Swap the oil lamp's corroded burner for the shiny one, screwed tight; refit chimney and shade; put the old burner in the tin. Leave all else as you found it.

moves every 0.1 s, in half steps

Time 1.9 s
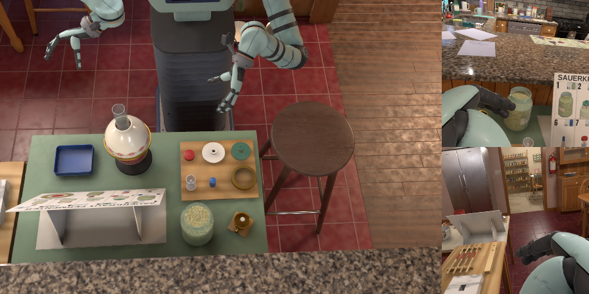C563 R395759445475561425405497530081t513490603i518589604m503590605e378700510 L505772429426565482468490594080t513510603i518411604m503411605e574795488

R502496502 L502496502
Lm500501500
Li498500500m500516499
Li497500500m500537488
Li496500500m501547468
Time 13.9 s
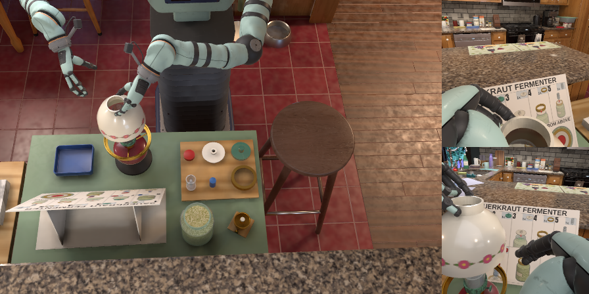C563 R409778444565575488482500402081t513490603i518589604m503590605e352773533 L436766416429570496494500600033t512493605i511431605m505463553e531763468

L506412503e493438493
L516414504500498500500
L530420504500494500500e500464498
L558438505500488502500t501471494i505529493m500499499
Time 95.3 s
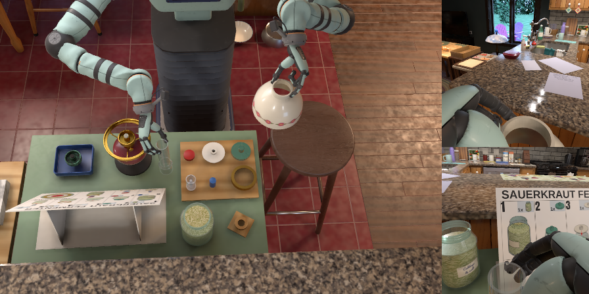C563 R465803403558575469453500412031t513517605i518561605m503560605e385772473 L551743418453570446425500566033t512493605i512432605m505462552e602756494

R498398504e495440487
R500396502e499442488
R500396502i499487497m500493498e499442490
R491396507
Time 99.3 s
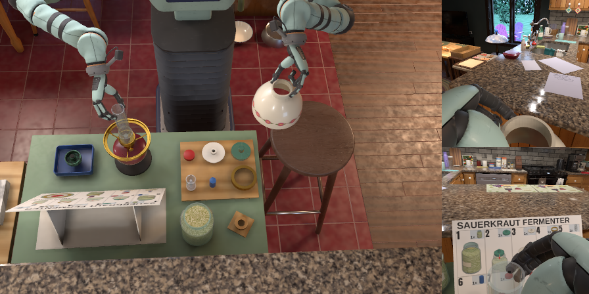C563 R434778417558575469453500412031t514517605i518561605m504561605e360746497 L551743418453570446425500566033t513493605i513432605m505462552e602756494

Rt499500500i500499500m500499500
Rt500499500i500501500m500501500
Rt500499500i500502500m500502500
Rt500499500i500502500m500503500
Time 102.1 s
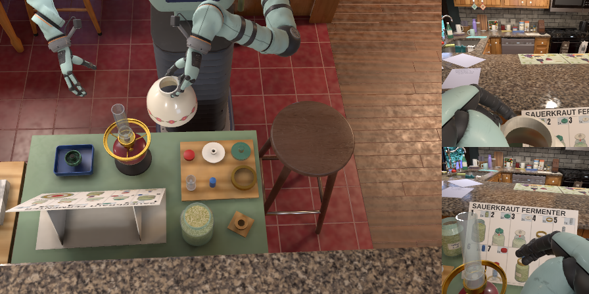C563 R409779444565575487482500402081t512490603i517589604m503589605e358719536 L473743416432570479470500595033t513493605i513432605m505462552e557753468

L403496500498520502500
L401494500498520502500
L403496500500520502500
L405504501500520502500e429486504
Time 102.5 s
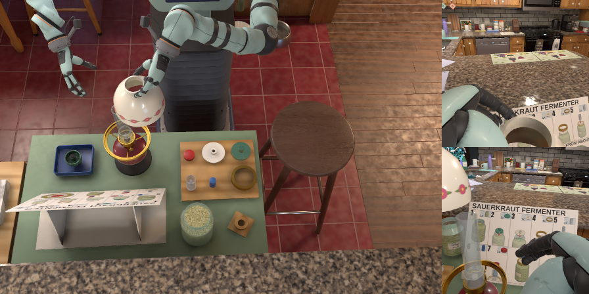C563 R409779444565575488482500402081t512490603i517589604m503589605e358719535 L450743416430570490485499599033t513493605i513432605m505462552e540751466

L411516499498520502500e439486507
L436544500498514502500e459508505
L462574501498508502500
L486590500
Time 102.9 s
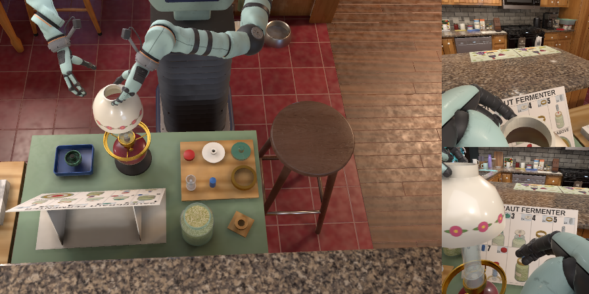C563 R409779444565575488482500402081t512490603i517589604m503589605e358719535 L436757416429570496494500600033t513493605i513432605m505462552e531753467

L502594500
L504584502
L502572504
L502566504
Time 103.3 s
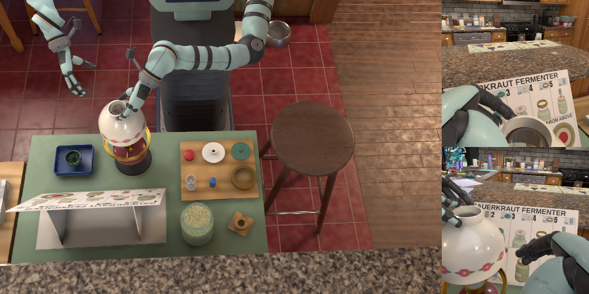C563 R409779444565575488482500402081t512490603i517589604m503589605e358719536 L436776415429570496494500600033t513493605i513432605m505462552e532766469

L503564504
L504558502
L504548502
L504524502
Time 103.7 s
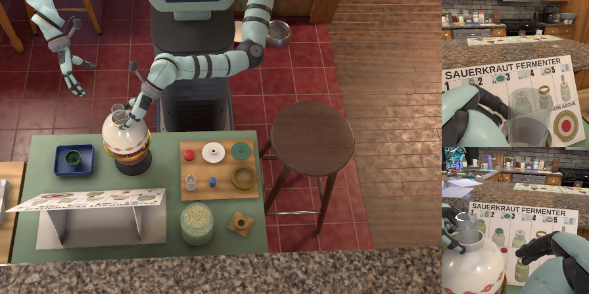C563 R409779444565575488482500402081t512490603i517589604m503589605e358719535 L436788415429570496494500600033t513493605i513432605m505462552e533774471

hold
L503496504
hold
hold
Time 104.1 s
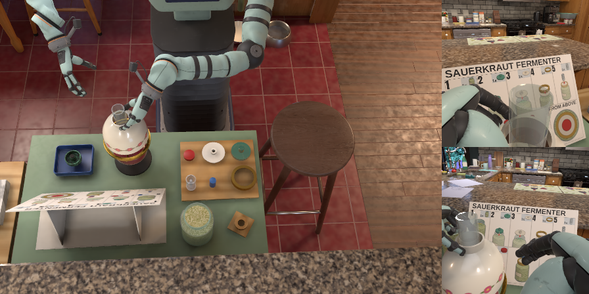C563 R409779444565575488482500402081t512490603i517589604m503589605e358719535 L436788416429570496494500600033t513493605i513432605m505462552e533775471

hold
R504496502
R506496503
hold
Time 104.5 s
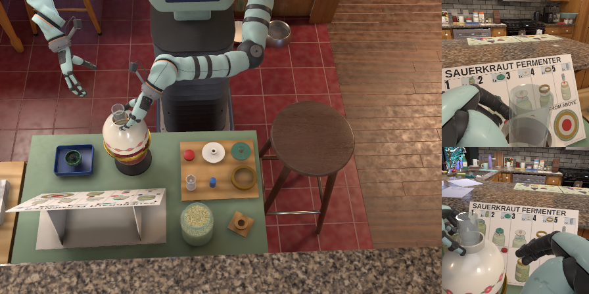C563 R409779444565575488482500402081t512490603i517589604m503589605e358719535 L436788415429570496494500600033t513493605i513432605m505462552e533775471

hold
hold
hold
hold
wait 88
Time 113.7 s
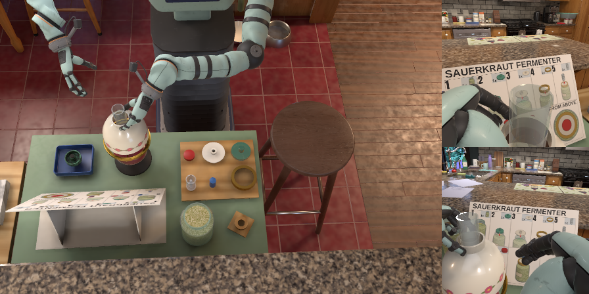C563 R409779444565575488482500402081t512490603i517589604m503589605e358719535 L436788415429570496494500600033t513493605i513432605m505462552e533775471

L501504506498500502500
L501514508496502502500
L501516508492502499500e503508504
L501514506492500499500t504471494e502508504
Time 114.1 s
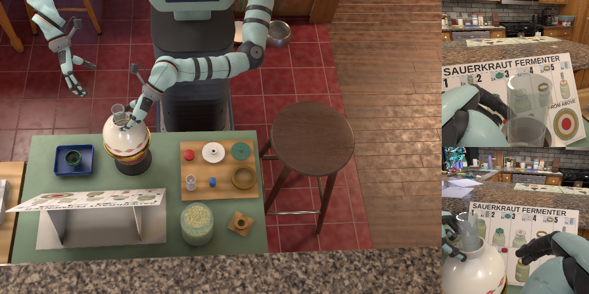C563 R409779444565575488482500402081t512490603i517589604m503589605e358718535 L436791416429570494495504600033t513493605i513432605m505462552e534777472

L503512506494500501500e502512504
L503510508494500501500e502512504
L503504508
L501500510
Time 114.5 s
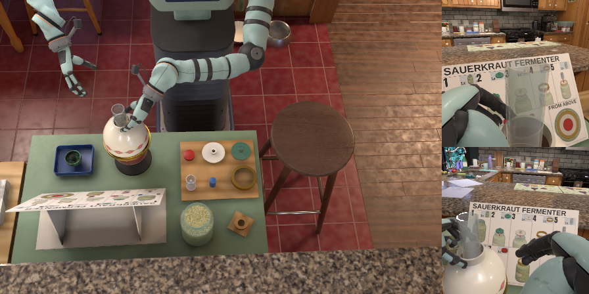C563 R409779444565575488482500402081t512490603i517589604m503589605e358718535 L436794417428569491495508600033t514493605i513432605m505462552e535779473

L501498510502500500500
hold
L502498504504500500500
L502502500508500501500
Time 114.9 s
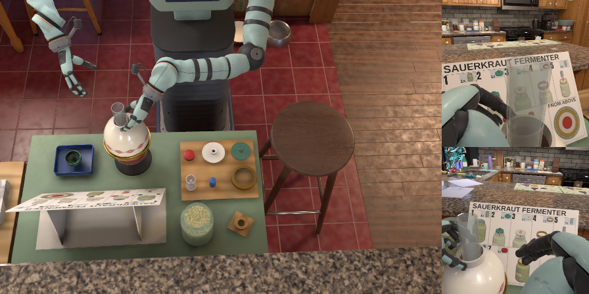C563 R409779444565575488482500402081t512490603i517589604m503589605e358718535 L436795418428569492495506600033t514492605i513431605m505462552e535779473

L504504497508500501500
L505504495508500501500
L507504495t501473495
L506504497504500498500
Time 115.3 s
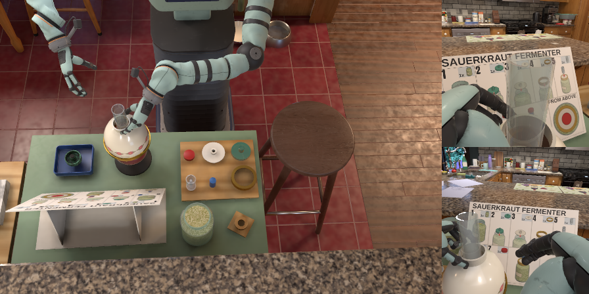C563 R409779444565575488482500402081t512490603i517589604m503589605e358718535 L436796416428569495495501600033t515492605i514431605m505462552e534779473

L506502499
L504500502502500500500
hold
hold
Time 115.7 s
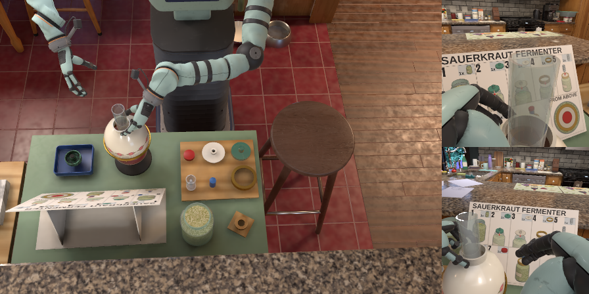C563 R409779444565575488482500402081t512490603i517589604m503589605e358718535 L436797416428569496495500600033t516492605i514431605m505462552e534778473

L506498503
hold
Lt499473495
hold
hold
hold
hold
Lt498473495
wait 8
Lt497473495
hold
hold
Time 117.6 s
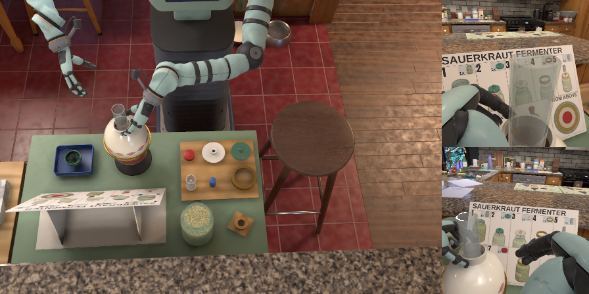C563 R409779444565575488482500402081t512490603i517589604m503589605e358718535 L436797416428569497495499600033t513492605i513431605m505462552e534778473

hold
hold
Lt502472495i503529493
hold
hold
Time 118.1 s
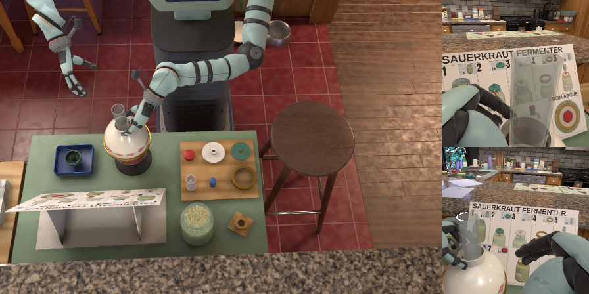C563 R409779444565575488482500402081t512490603i517589604m503589605e358718535 L437797416428569497495499600033t511492604i514431605m505462552e534778473

hold
hold
hold
hold
hold
Lt503472495
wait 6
Lt504472495i502529493
hold
hold
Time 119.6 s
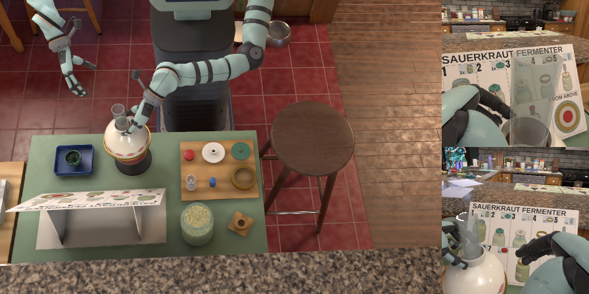C563 R409779444565575488482500402081t512490603i517589604m503589605e358718535 L437797416428569497495499600033t512492605i513431605m505462552e534778473

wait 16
L502496504t502485499i501515498
Lt500499500i500501500
Lt500501500i500499500
Lt500501500i500498500
Lt500502500i500498500
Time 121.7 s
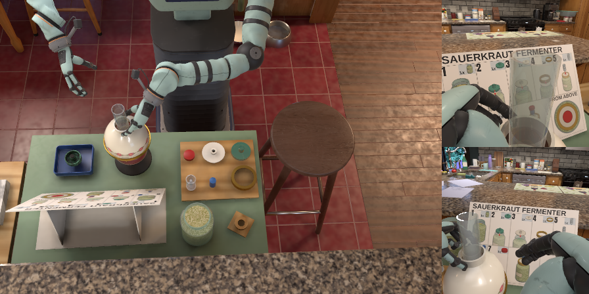C563 R409779444565575488482500402081t512490603i517589604m503589605e358718535 L436797416428569496495500600037t512495605i513428605m505462552e534778473

Lt500502500i500498500
Lt500507500i500492500m500501504
Lt500508500i500491500m500502506
Lt500506500m500501507
Lt501502500m500500505
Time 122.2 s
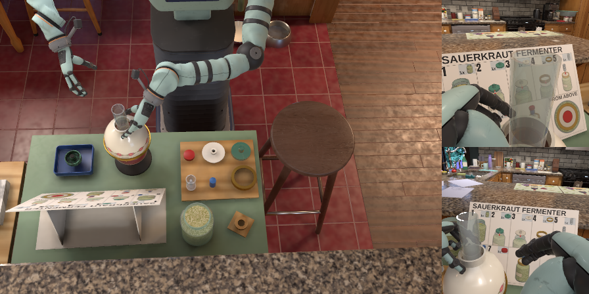C563 R409779444565575488482500402081t512490603i517589604m503589605e358718535 L436797416428569496495499600048t512503605i513420605m505464558e534778473

L514490502t501504500i500495500m500500504
L536474504t500507499i500492499
L556460505m500500502
L568452504t500504499
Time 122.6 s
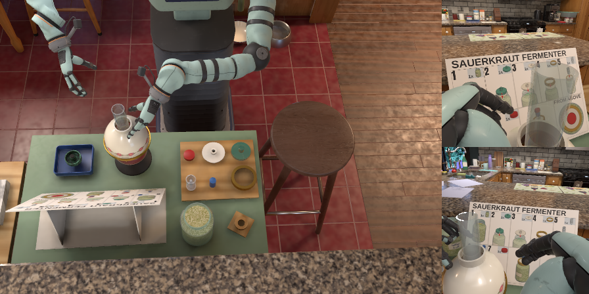C563 R409779444565575488482500402081t512490603i517589604m503589605e358718535 L443792416428569496494500600058t513509604i513413604m505464562e540778472

L574444505e566478490
L580436506e571470492
L578438507e567472498
L566448506
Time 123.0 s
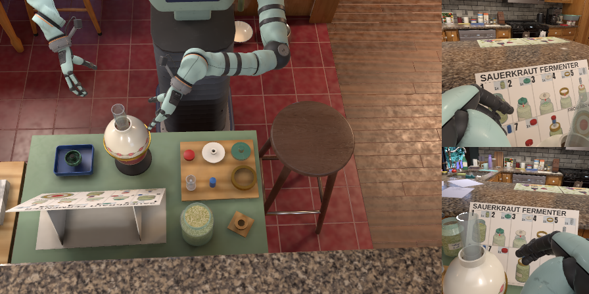C563 R410779444565575488482500402081t512490603i517589604m503589605e358718535 L460780417428569496494500600059t513510603i513413604m505464562e555773471

L544464505
L520482502
hold
hold
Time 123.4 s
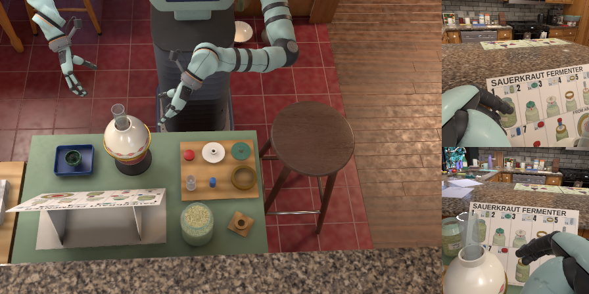C563 R409779444565575488482500402081t512490603i517589604m503589605e358719535 L465776417428569496495500600059t513510603i513413604m505464562e560771471

hold
hold
hold
hold
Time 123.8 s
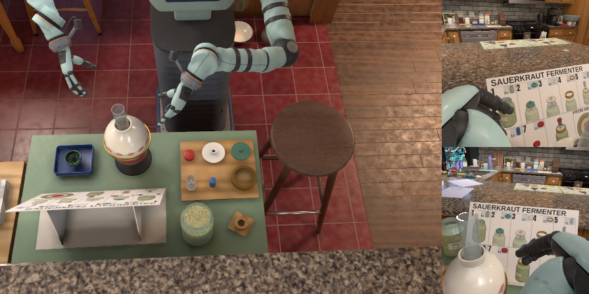C563 R409779444565575488482500402081t512490603i517589604m503589605e358718535 L465776417428569496495500600059t513510603i513413604m505464562e560771471

hold
hold
hold
hold
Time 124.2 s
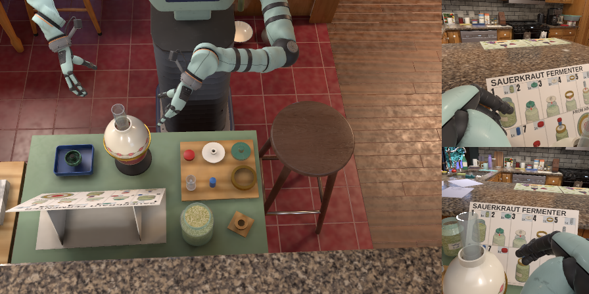C563 R409779444565575488482500402081t512490603i517589604m503589605e358719535 L465776417428569496495499600059t513510603i513413604m505464562e560771471

hold
hold
hold
hold
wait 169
done
